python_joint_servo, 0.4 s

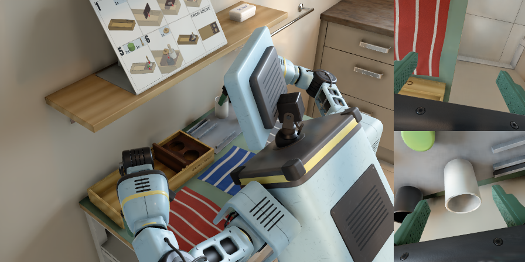R joints 126 51 -72 98 74 -89 44, 634 -298 112, 43 1 -90, 0 100 1, 87. L joints 60 116 3 126 126 -97 33, 328 407 194, 0 0 -100, 0 100 0, 110. Torso joints 245. Base. Camera -299 819 1052, 57 -56 -61, -72 -69 -4
right.servo_j([2.204, 0.892, -1.263, 1.708, 1.292, -1.552, 0.775])
right.gripper.move(0.087)
left.servo_j([1.052, 2.017, 0.048, 2.192, 2.191, -1.697, 0.578])
left.gripper.move(0.110)
torso.move(0.245)
base.move(0.000, 0.000, 0.000)

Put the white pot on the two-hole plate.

right.servo_j([2.164, 0.845, -1.278, 1.617, 1.252, -1.497, 0.737])
right.gripper.move(0.080)
